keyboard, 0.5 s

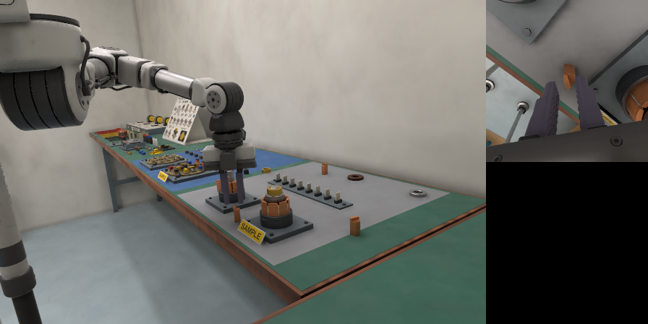R -42 248 708, 0 100 0, 100 0 -7, 20. Base. Camera 305, -2 23 97, 100 8 0

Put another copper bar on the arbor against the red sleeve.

> f14 w1 x20
